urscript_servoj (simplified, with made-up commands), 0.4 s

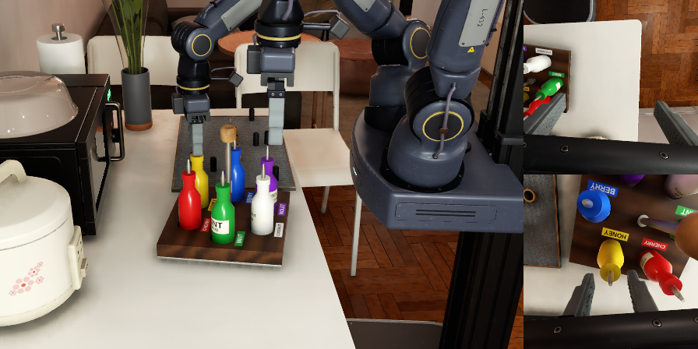R joints -35 59 -11 73 -10 59 19, 518 49 918, 0 0 -100, -27 96 0, 40. L joints 0 -2 -16 99 -20 78 -12, 349 383 1109, 0 0 -100, 0 100 0, 110. Torso joints 529. Base. Camera 348 1308 1474, 2 -90 -44, -100 -3 2
right: servoj([-0.6148, 1.0254, -0.1848, 1.2703, -0.1703, 1.0335, 0.3349])
right: rq_move(162)
left: servoj([-0.0079, -0.0335, -0.2791, 1.7238, -0.3542, 1.3657, -0.2132])
left: rq_move(0)
set_torso([0.529])
set_base([0.000, 0.000, 0.0000])

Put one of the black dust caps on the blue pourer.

right: servoj([-0.6315, 0.8261, -0.1946, 1.4350, -0.1883, 1.0674, 0.3138])
right: rq_move(171)
set_base([0.000, 0.000, 0.0001])
